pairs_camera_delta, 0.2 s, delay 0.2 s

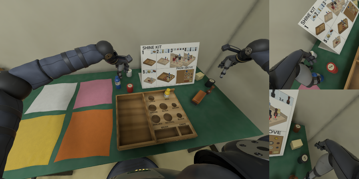R 561 -121 620, 0 66 75, 47 -66 59, 96, tips 15 -12 123, 21 106 124, 4 106 125, -13 107 122, -28 104 102. L -70 -99 598, 0 66 75, -38 69 -61, 44, tips 15 -17 124, 24 -76 125, 6 -76 126, -10 -40 66, -21 -39 60. Base. Head -12 49. Camera 547, 0 -66 -75

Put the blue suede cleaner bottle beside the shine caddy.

R: position x=+0 y=+0 z=+0 | L: position x=-49 y=-10 z=+37 rotation rx=+0.0 ry=-2.8 rz=-3.3 grip=-1 thumb thumb_x=+0 thumb_y=+0 thumb_z=+0 index index_x=+0 index_y=+0 index_z=+0 middle middle_x=+0 middle_y=+1 middle_z=+0 ring ring_x=+0 ring_y=+0 ring_z=+0 little little_x=+0 little_y=+0 little_z=+0
